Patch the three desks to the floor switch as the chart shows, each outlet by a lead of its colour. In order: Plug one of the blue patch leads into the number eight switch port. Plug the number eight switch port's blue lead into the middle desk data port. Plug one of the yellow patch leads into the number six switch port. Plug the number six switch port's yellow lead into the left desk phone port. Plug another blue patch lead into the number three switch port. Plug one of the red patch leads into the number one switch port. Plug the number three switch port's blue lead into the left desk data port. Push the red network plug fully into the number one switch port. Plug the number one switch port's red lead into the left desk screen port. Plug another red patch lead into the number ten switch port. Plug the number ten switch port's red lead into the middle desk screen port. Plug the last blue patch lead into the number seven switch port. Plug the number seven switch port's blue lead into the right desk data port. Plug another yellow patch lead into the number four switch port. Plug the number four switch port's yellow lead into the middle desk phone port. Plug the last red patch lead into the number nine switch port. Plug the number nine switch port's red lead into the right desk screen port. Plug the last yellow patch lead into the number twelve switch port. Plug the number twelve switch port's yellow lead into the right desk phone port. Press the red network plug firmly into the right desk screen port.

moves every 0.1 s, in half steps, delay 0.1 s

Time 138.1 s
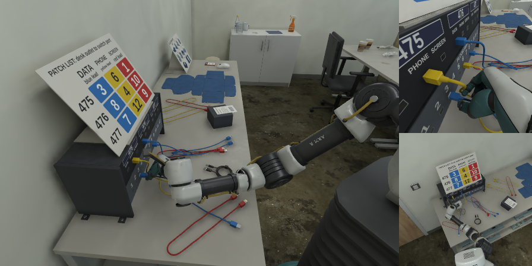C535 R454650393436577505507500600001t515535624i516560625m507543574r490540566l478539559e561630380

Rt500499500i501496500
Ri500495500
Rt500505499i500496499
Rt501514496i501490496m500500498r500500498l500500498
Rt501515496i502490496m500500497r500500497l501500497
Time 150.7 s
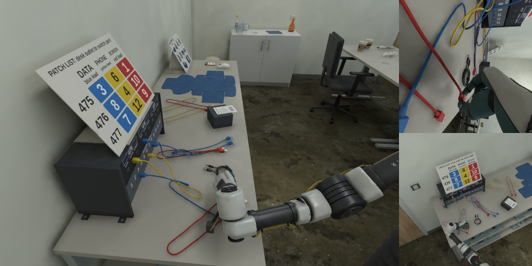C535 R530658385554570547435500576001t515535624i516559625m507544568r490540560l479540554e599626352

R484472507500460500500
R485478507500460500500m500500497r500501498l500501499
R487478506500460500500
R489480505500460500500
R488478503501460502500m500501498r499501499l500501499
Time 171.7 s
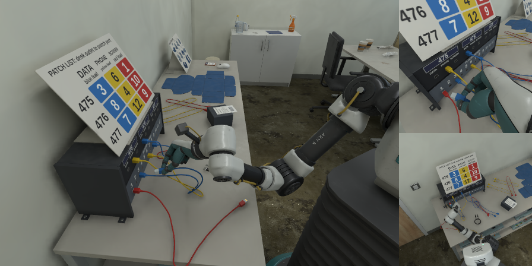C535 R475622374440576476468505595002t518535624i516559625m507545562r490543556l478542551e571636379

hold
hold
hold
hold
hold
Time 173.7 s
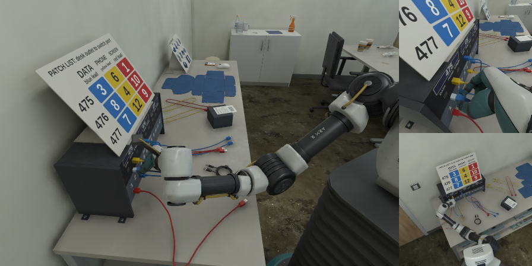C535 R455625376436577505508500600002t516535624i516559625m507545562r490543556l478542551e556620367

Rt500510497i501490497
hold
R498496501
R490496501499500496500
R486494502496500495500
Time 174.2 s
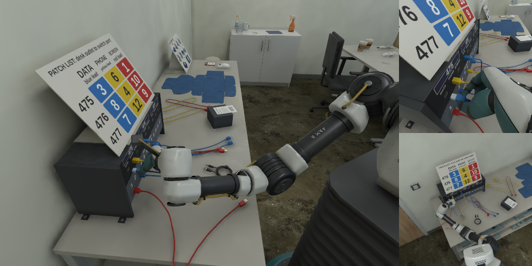C535 R455626376436577505508500600002t516535624i516559625m507545562r490543556l478542551e556620367

R488494502496500495500
R492496501
R494496500499500498500
R494494500
R494496500
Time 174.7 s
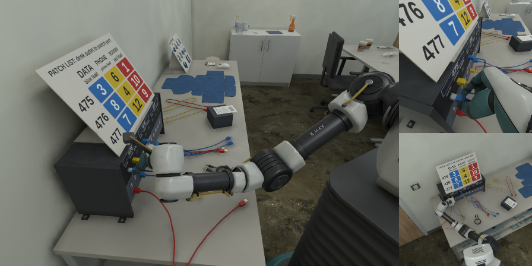C535 R451626377439579504508502600002t516535624i516559625m507545562r490543556l478542551e552616367

R496496499t502511496i502489496
Rt503510497i502490497
Rt503512496i502488496
Rt503515495i502486495
Rt504517494i503483494
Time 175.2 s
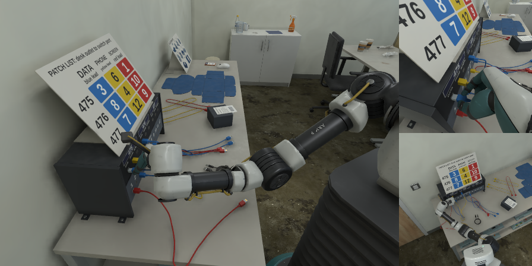C535 R451625377439579504508502600002t515535624i516559625m507545562r490543556l478542551e551615367

Rt504519493i503481492
R502496499t504523491i504478490
R506496500
R512498498i504479491
R514496498
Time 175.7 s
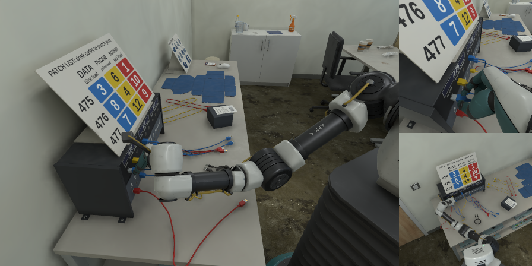C535 R451625377439579504508502600001t516535624i518558625m507545562r490543556l478542551e552615367

R514496498t504517494i501484494
Rt503510497i500491497
hold
hold
Rt501510497
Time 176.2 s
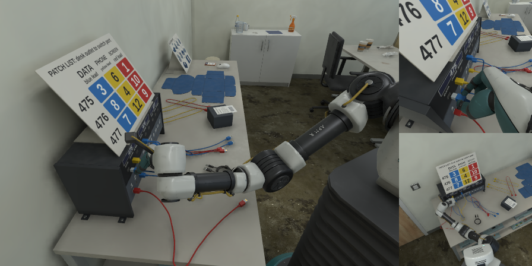C535 R453626377439579504508502600002t518535624i516559625m507545562r490543556l478542551e553617367

R502496499501498502500
R500496500503492503500
R498496501508486504500
R501496502510484505500
R500496500508486506500
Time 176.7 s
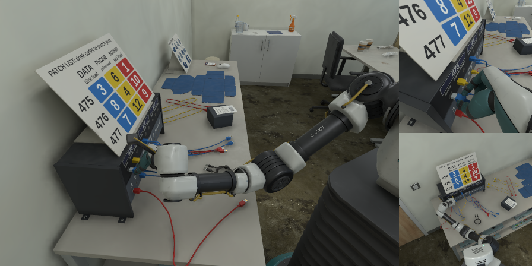C535 R452626377437578502502499600002t518535624i516559625m507545562r490543556l478542551e554618368

R498496501505492503500
R496496499503496501500
R494496500
R494496500t500510497
Rt501513496i502488496
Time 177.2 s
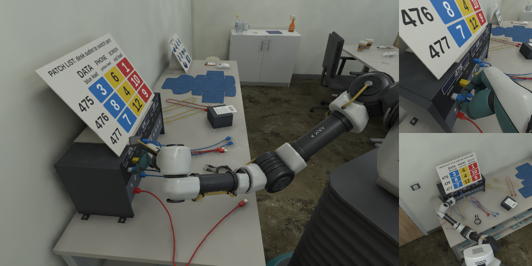C535 R451625377436576501496495600002t517535624i516559625m507545562r490543556l478542551e555620369

Rt501516495i502485495
Rt502518493i503483493
Rt503520492i504481492
Rt503523491i504478491
R499500498
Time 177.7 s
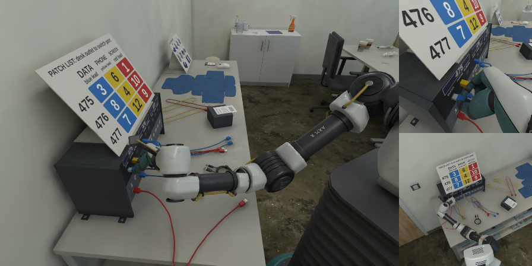C535 R451625377436576501496495600001t516535624i518558625m507545562r490543556l478542551e555620369

R503500497
R509500495t504523491i502478490
R511498496
R512496498t504519493i502482492
R510494499t503512496i502489496
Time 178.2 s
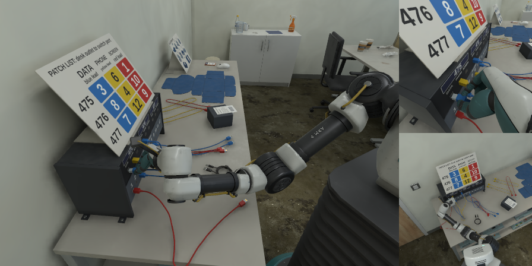C535 R452626377436577501496495600001t517535624i516558625m507545562r490543556l478542551e556621369

Rt501510497i501492497
Ri501491497
Rt500509497
hold
R502498499501498504500
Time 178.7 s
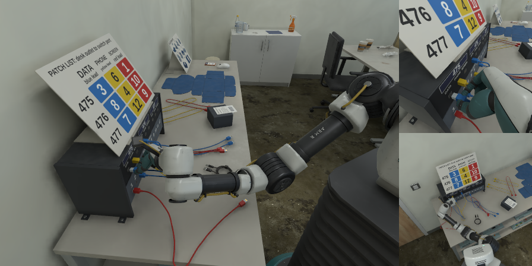C535 R453625377436576501496495600002t518535624i516559625m507545562r490543556l478542551e556622369

R499498498505496509500
R496498499505496509500
R493496498
R494496500
R494496500
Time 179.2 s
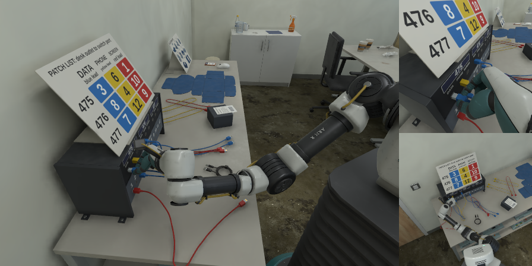C535 R451626377432573501494493600002t518535624i516559625m507545562r490543556l478542551e557623370

Rt501512497i502488496
Rt501515495i502486495
Rt502517494i503484494
Rt502520493i503482493
Rt503522491i504480491
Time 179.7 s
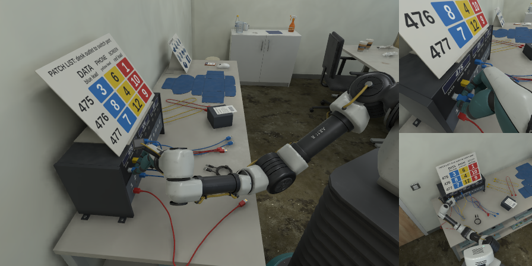C535 R451625377432573501494493600002t517535624i516559625m507545562r490543556l478542551e557622370

Rt503523491i504479491
R504498499
R508500498t501523491
R511500496
R514496498t503516494i497485494
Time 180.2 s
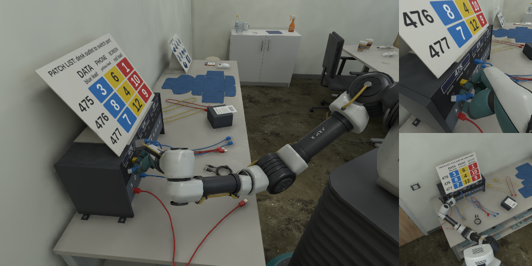C535 R451626377432573501494493600000t513537624i522558625m507545562r490543556l478542551e557623370

Rt504509498i496491497
hold
hold
Ri500489496
hold
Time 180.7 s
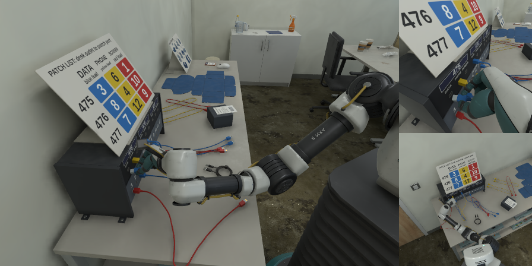C535 R453626377432573501494493600002t514536624i517560626m507545562r490543555l478542551e558624370

hold
R504494499501510502500
R504494499501520502500t502510497i502491497
R501496497500524500500t501509497
R502496499500524500500
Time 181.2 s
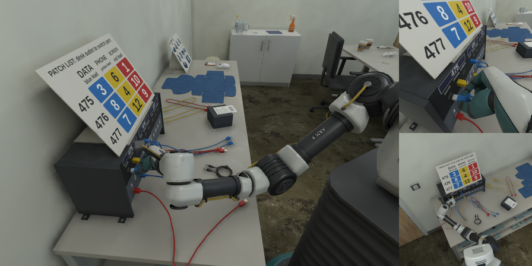C535 R453626377432573507503493600002t514535624i516559625m507545562r490543555l478542551e557622368

R502496499500516500500t501508498i501492498m500500501
Rr500500501l501500501
hold
Rt501507498
Rm500500501
R501496497
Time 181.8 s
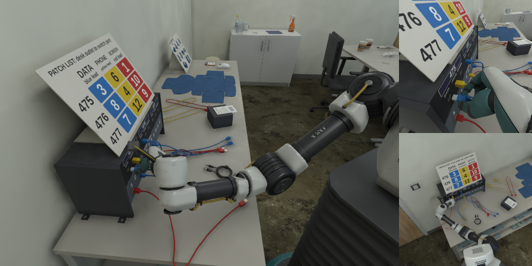C535 R452626377433573514512493599002t514535625i516560626m507545563r490543557l478542551e555618366

R497498497
R495498497
R497498499
hold
hold
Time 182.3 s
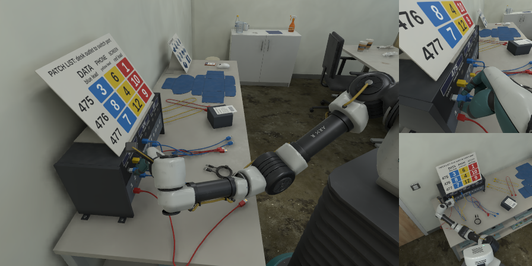C535 R451626377433573514512493599002t514535625i516560626m507545564r490543557l478542552e554617365

hold
R502494499
R499494498
R497494499
R496494499
R496496499t502508497
R494498500t502510497i501490497
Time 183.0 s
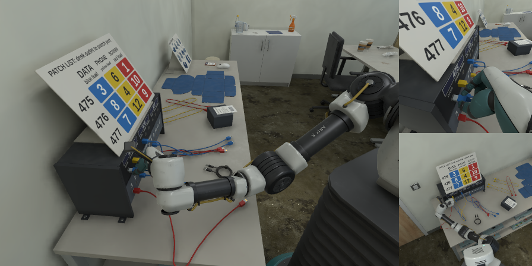C535 R450626377433573514512493599002t513535624i516560626m507545564r490543557l478542552e553616365

Rt503511496i502489496m500500499
R496498501t503513496i502487495
Rt504514496i502486495r500500499
Rt504516495i502485495l500500499
Rt505516495
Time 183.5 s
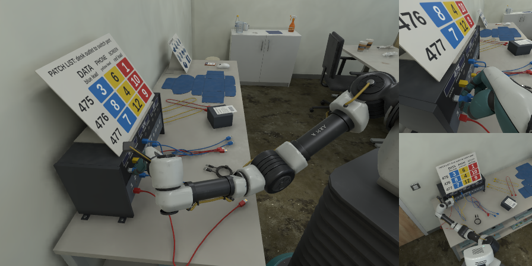C535 R450626377433573514512493599001t512535624i516559625m507545563r490543556l478542551e553615365

hold
hold
R504498499t506522492i503479491
R508496499t507523491i504478490
R512496498i504477490
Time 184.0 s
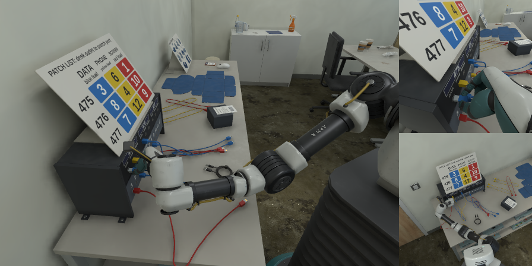C535 R450626377433573514512493599001t513536624i516559625m507545563r490543556l478542551e553616365

R514492498t504517494i503484494r500501500
Rt503511497i502490497
hold
hold
hold
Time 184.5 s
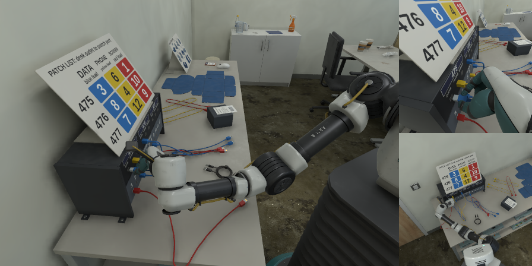C535 R452625377433573514512493599002t514535624i517559626m507545563r490543556l478542551e554617365

R500496500487500506500
R499498503476500512500
R497498503480500509500
R494496502
R494494500
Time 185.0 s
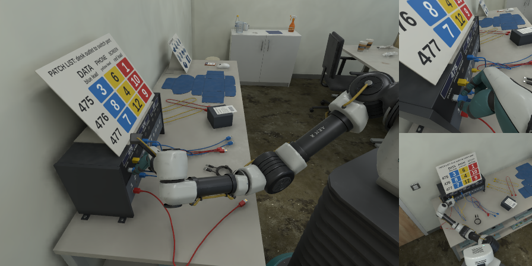C535 R450626377430571505512505599002t514535624i517559626m507545563r490543556l478542551e554618367

R494496500t503512496i501488496
R494498500t504514495i502485494
Rt505517494i503483493
Rt505519493i503481492
Rt505521492i503479491
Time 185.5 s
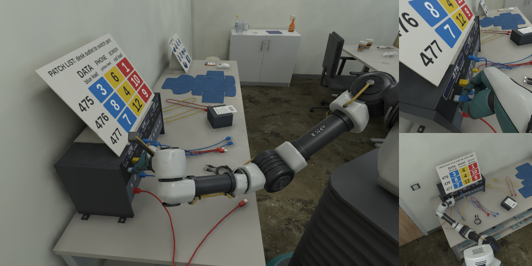C535 R450625377430571505512505599001t513536624i517559625m507545563r490543556l478542551e553617367

Rt505523491i504477490
hold
hold
hold
R504498499
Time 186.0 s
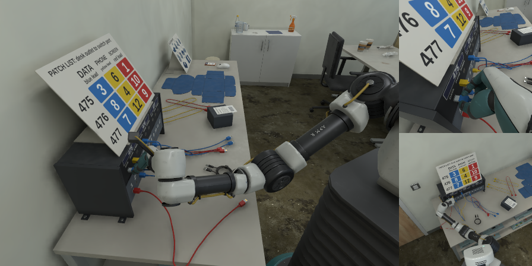C535 R450625377430571505512505599001t512536624i516559625m507545563r490543556l478542551e553617367

R510496497
R511494496
R511492496t504517494i503484494
R510492499t503511497i502490497m500500499
hold
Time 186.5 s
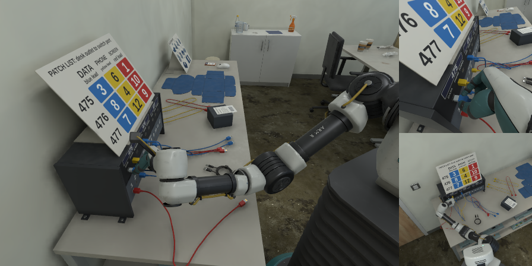C535 R451625376430571505512505599001t513536624i516559625m507545563r490543556l478542551e554618367

hold
R502496499
hold
R502496499501500502500
R502498499499500504500
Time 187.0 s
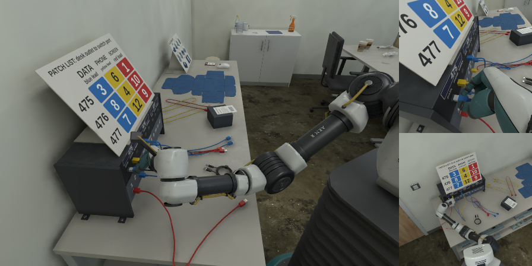C535 R451625376430571505512505599002t513536624i516560626m507545562r490543556l478542551e554618367

R500500500
R496498499499500503500
R494496500
R494494500
R496496501
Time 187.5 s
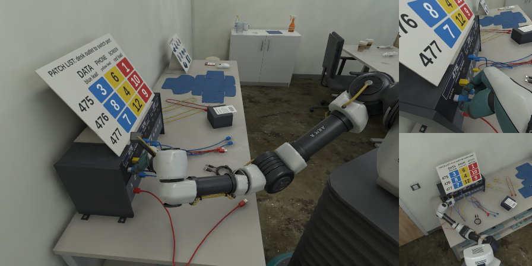C535 R450625376428569505512506599002t513536624i516560626m507545562r490543556l478542551e554618367

hold
Rt503513496i502486495m500500501
Rt503515495i502484494
Rt503518494i502482493
R499496498t504523491i504476490
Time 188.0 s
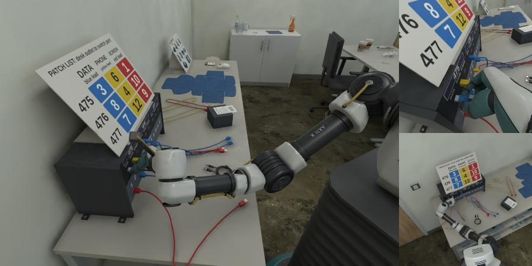C535 R449625377428569505512506599001t512536624i516559625m507545563r490543556l478542551e554618367

R497496497500504500500t507533484i507467483
R492498494500508500500t507534483i507466482
R486498494500508500500i507466481
R479500494500508500500
R479500494
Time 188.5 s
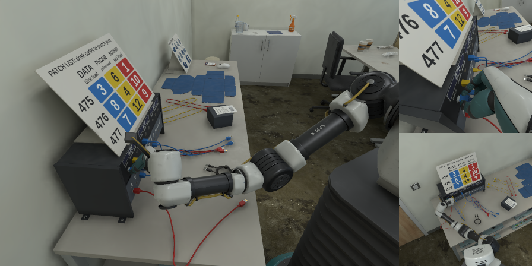C535 R448625377429570508517506598000t510538623i516559625m507545563r490543556l478542551e552615366

R477502495498502501500
R478502497
R480502496
R480502496500498500500
R480500496
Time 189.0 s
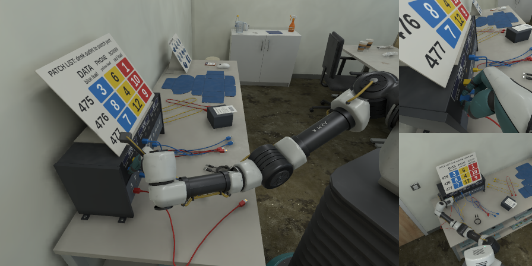C535 R446625376429570510520507598000t510539623i516560625m507545563r490543556l478542551e549610364

R485500499501496502500
R491500499501492502500
hold
R491500499
hold
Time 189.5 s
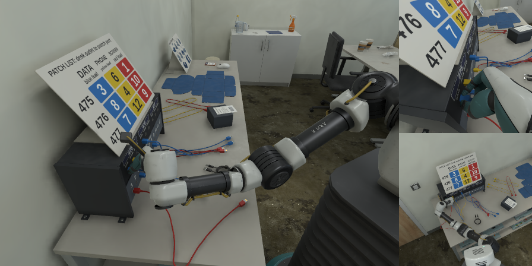C535 R446625376429570509518506598000t510538623i516560625m507545563r490543556l478542551e550611365

hold
R496498499t506525489i505472488
R502496499500500500500t502509497i501490497
R504496499t500499500i500501500
R504494499t500497500i500503500
R511492496t500496500i499505500
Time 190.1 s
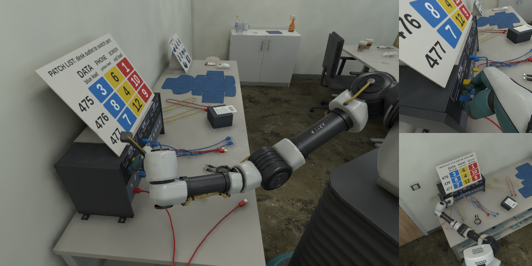C535 R446625376430570509519506598001t510537623i515561626m507545563r490543556l478542551e550612365

R522488495t503490500i500507499m500498503r500498504l500498504
R536480493t504492501i500505500m500499504r500499503l500499503
R548474491i500501500m500499508r500498507l501498506
R560472491t502499501r500499504l501500503
R570474496m500500503r500500504l500500503
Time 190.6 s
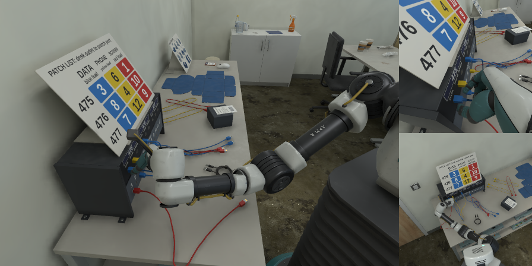C535 R452622375429570509518506598014t513527624i515568626m507543568r490542560l478540554e553616365

R563484507501498497500t501500500m499500502r500500502l500500502
R551496515m499500502r500500502
R533504517501498497500
R521504512501498497500m500500502r500500502l501500501
R511502507r500499501
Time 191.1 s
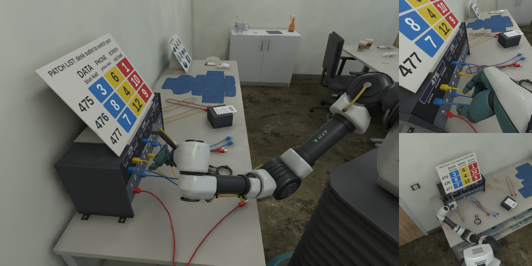C535 R466619377430571508517506598013t515527624i515567626m506543572r490541564l478540558e561625367

Rr500499501
Rm500501501
hold
hold
B502504502
B509513507
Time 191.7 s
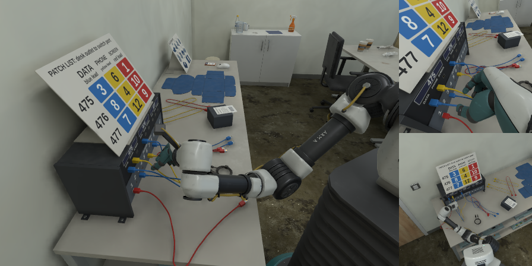C535 R467620378431572508516505599013t515527624i515567626m506544574r490540566l479540559e561626368

B515524512
B518528513
B514522510
hold
hold
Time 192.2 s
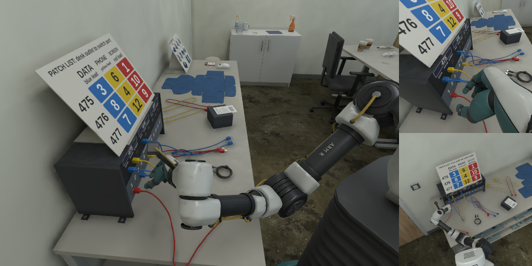C535 R465620357431572506513504599013t515527624i515567626m506544574r490540566l479540559e560626352

R505496526
hold
hold
hold
hold
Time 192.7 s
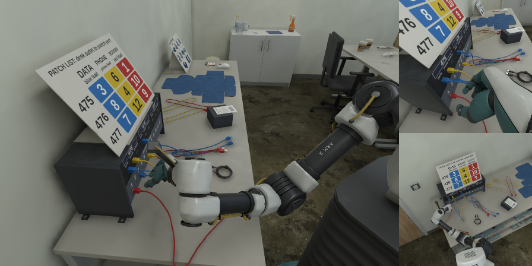C535 R465620361431572505513505599013t515527624i515567626m506544574r490540566l479540559e560626353

hold
hold
hold
R500512515501498498500
R495528528503498497500
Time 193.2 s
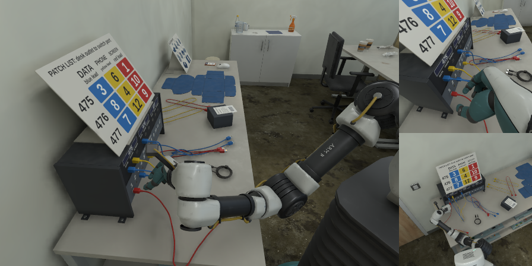C535 R465620359431572505513505599013t515527624i515567626m506544574r490540566l479540559e560626353

R488548547505496495500
R483560559504494493500
R475568559504494493500
R470566550505496495500
R465558533503498495500
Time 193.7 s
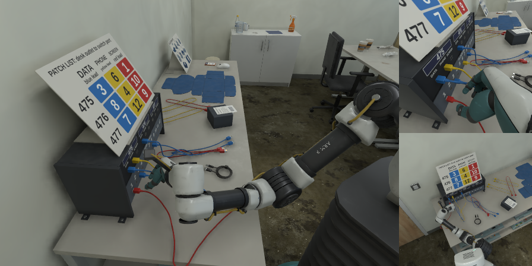C535 R461633371434575505509501600013t515527624i515567626m506544574r490540566l479540559e561630364

R465542516
R471526506
R482516501
R492506500
Ri499501500
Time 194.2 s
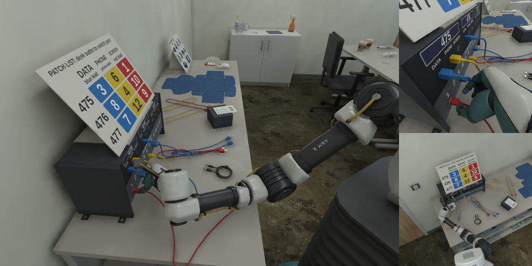C535 R453645376436577505508500600013t515527624i515566625m506544574r490540566l479540559e557627366

hold
hold
hold
R502502499
R504508499
R504514499
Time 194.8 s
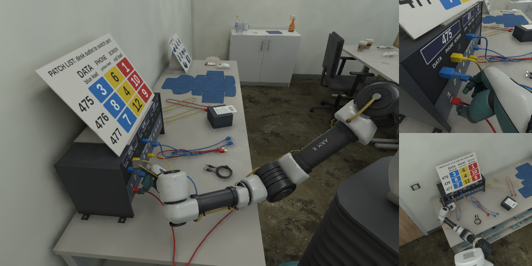C535 R452646376436576505508500600013t515527624i515567625m506544574r490540566l479540559e557627366

R504516499t500501500i500499500
R504514499500498500500t501507498i501493498m500500499r500500499
R504510499t500504500i500496500m500499500r499500500
Rt501508498i501492498m500500499r500500499
Rt501515495i502485495m500500497r500500497l500500498
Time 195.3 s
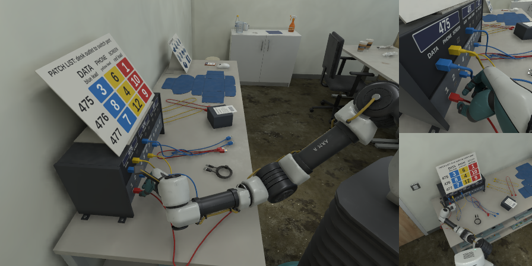C535 R453650376436577505507500600006t515531624i515562625m506543574r490540566l479540559e558628366

Rt500501500i500498500m500501500r500500501l500499500
Rt500504499i500497499m500500499r500500499l500500499
Rt501512496i502489496m500500497r500501498l500501498
Rt502520493i503481492r500500497l501501497
Rm500500497r500500497
Rt502518493m500500497r500500497l501501498
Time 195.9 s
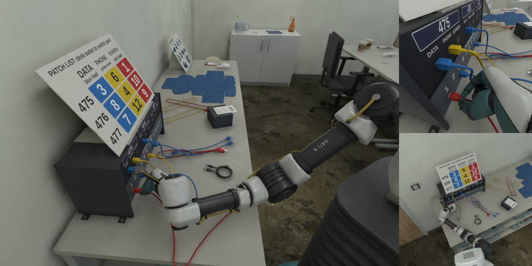C535 R453650376436577505507500600000t516538622i519554623m506544570r490540563l479540556e558628366

Rt501519492i496482492m500500497l500500498
Rt500520492m500500497r500500497l500500498
Ri497482491m500500497r500501497l500500498
Ri501481491m500500497l500501498
Rt504514495i502486494m500501498
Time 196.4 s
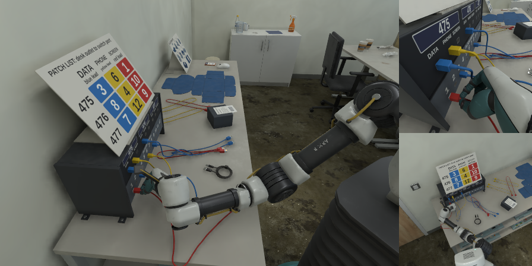C535 R452649376436576505508500600000t513539623i517553624m506544565r490540559l479540553e558628366

Rt503509497i501492497m500501500r499502499
R506498498t502504499i500498499m500500502r500501501l500500501
Rm500499504r500500503l500499502
R501498498m500499504l501499503
R495498497t502505499m500500503r500499503
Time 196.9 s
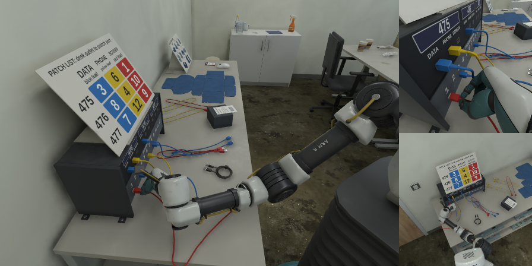C535 R452649376436576505507500600000t514538623i517554624m507544567r490542559l478541553e558628366

R493498496500504500500m500500502l501499502
R489498497500506500500t502505499i501495499
R486498496500506500500t502504499i500496499l500500501
R486498496499506502500i501496499m500500501
R484498496499504502500
